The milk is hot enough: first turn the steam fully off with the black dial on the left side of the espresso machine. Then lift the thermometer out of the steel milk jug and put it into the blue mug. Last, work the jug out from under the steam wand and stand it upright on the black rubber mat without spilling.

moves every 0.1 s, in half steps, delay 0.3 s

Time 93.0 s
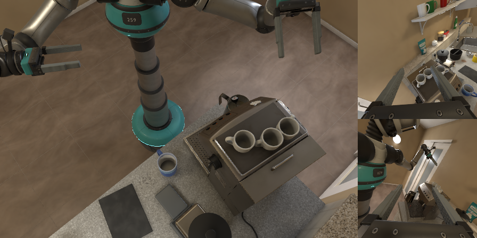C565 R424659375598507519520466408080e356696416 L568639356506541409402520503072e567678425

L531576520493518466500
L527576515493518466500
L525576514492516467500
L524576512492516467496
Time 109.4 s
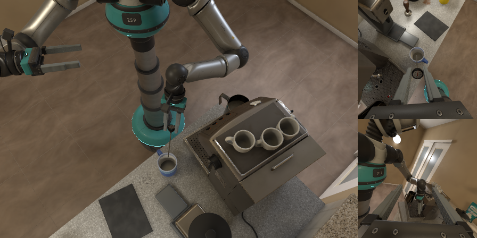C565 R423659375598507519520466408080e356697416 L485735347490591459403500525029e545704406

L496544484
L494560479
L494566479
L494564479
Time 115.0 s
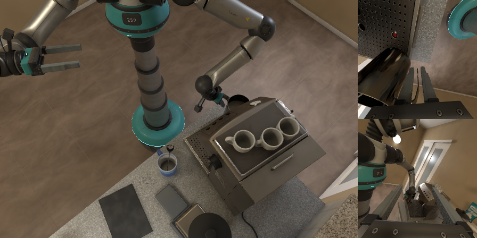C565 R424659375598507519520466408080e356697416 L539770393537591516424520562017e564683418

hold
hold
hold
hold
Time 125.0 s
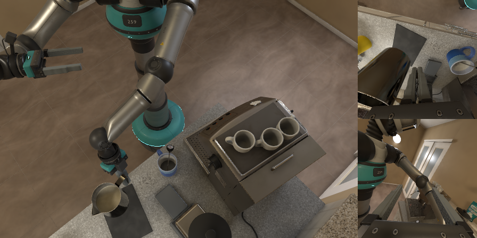C565 R423664375598507519520466408080e356699417 L447749302519592465555520581003e479676372

R499528503e497530497 L497524499e503528497
R501528502e497532497 L497526499e503528497
R501530502e497532499 L499526496e503530497
R501530502e497532499 L497524499e503528497
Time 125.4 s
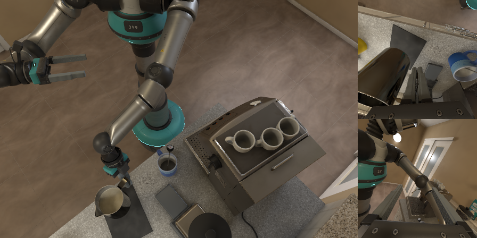C565 R423671374598507519520466408080e357707417 L447757302519592465555520581003e478684373

R500528500e497530499 L497522499e505526496
R500528500e497532497 L499524498e503528497
R501530502e497532499 L499526498e503528497
R501528502e497532499 L499524498e503528497
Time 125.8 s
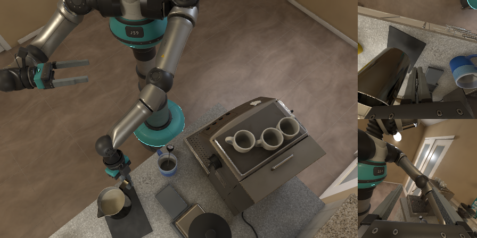C565 R424678375598507519520466408080e356713417 L446764302518592465555520581003e478690373

R499526503e497530499 L497520497e503526497
R499528503e497530499 L497524499e503526497
R500528500e497530497 L499524498e503528497
R500528500e497530497 L499524498e503526497
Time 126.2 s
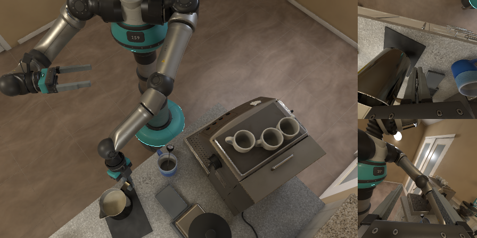C565 R424684374598507519520466408080e357720417 L447770302519592465555520581003e478697373

R501526502e497530497 L499522498e505526496
R501518502e496526495 L497514499e508522493
Re497516493
L499494496
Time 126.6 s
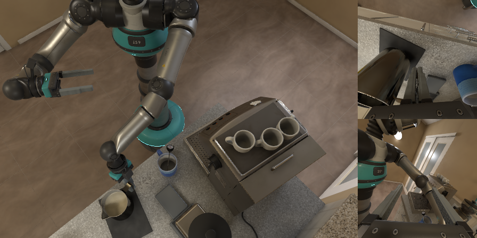C565 R423691374598507519520466408080e357726417 L447777302519592465555520581003e478703373

hold
hold
L497498499
hold
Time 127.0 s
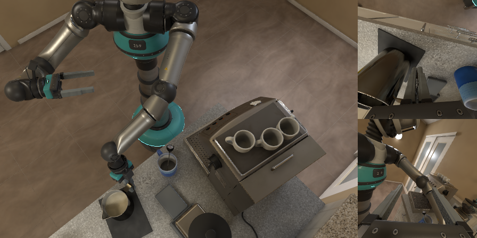C565 R424692374598507519520466408080e356730416 L447778302518592465555520581003e480706372

L499502498
L499506498
L497508499
L497506497
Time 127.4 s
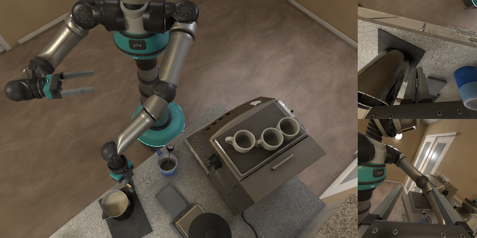C565 R424692374598507519520466408080e356729416 L447778302518592465555520581003e480706372

L497504497
L499504496
L499506496
L499508498
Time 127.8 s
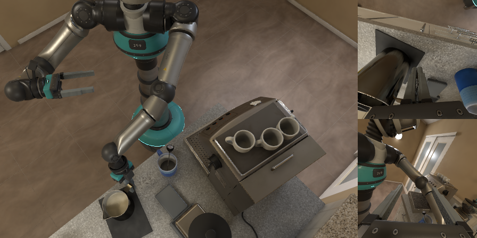C565 R424692374598507519520466408080e356729416 L447781302518592465555520581003e479707372

L500496500
hold
hold
hold
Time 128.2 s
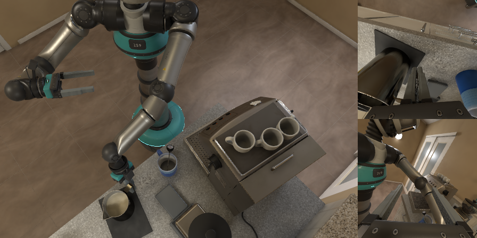C565 R424692375598507519520466408080e356729416 L447782302518591464555521581003e478708373

hold
hold
L497500497500500500514
hold
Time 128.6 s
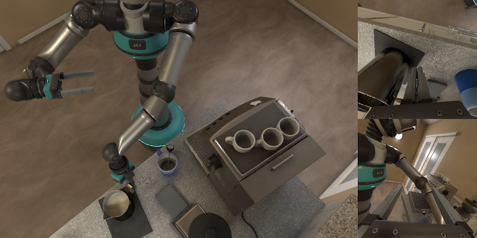C565 R424692375598507519520466408080e356730416 L447781302518592465555521581003e479708372

hold
hold
hold
hold
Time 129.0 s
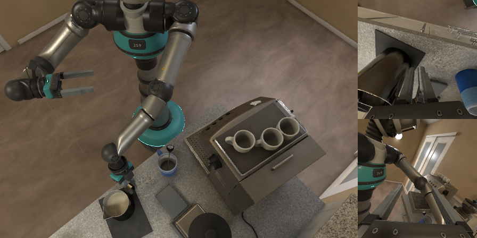C565 R423692375598507519520466408080e356729416 L446781302518592465555520581017e477708373

hold
L499492503
L497478508
L492460514
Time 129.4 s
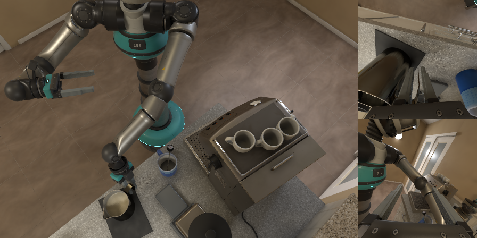C565 R424692375598507519520466408080e356730416 L446781302518592464555521581017e478708373

L488444520
L485430527
L484420530
L484418530
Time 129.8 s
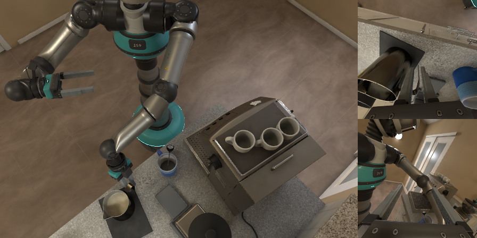C565 R424692375598507519520466408080e356730416 L445775304518592464555521581017e481705371

L484420530502500499531
L485428527
L488438524500500500540
L491456516500500500540
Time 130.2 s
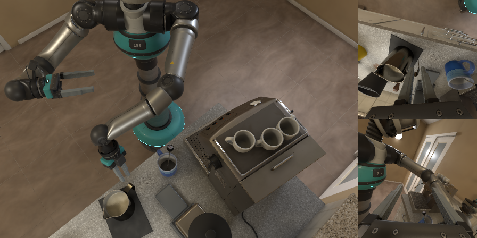C565 R424692375598507519520466408080e356730416 L442758311518592464555521581017e487695369

L495472510500500500540
L496486506500500500532
L499494503
hold
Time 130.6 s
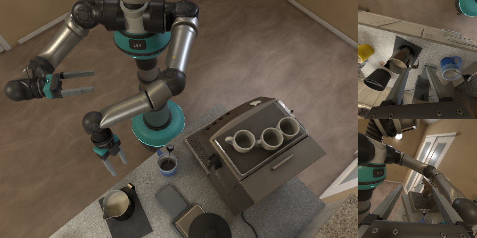C565 R424692375598507519520466408080e356730416 L440746315518592464555521581052e488687369

hold
hold
hold
hold
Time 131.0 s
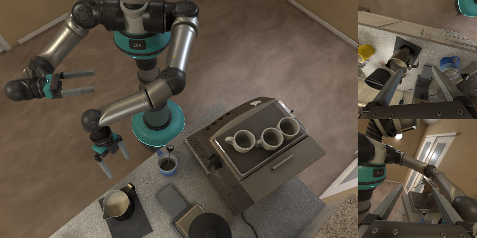C565 R424692375598507519520466408080e356730416 L439745316518592464555521581080e488686369

hold
hold
hold
hold
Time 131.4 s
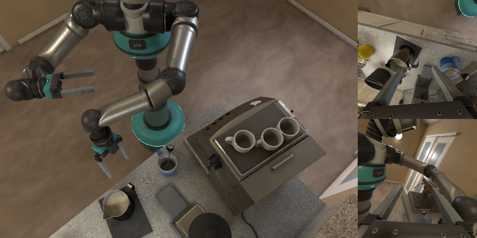C565 R424692375598507519520466408080e356730416 L439745316518592464555521581080e488686369

hold
hold
hold
hold
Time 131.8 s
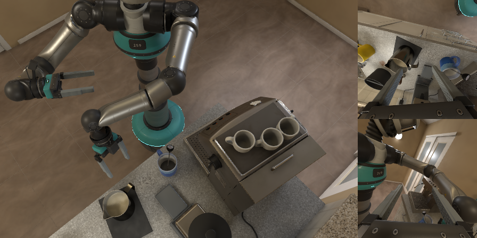C565 R424692375598507519520466408080e356730416 L439745316518592464555521581080e488686369

hold
hold
hold
hold
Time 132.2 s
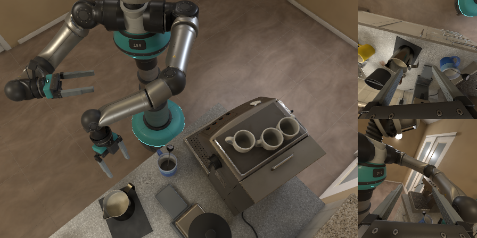C565 R424692375598507519520466408080e356730416 L439745316518592464555521581080e488686369

done
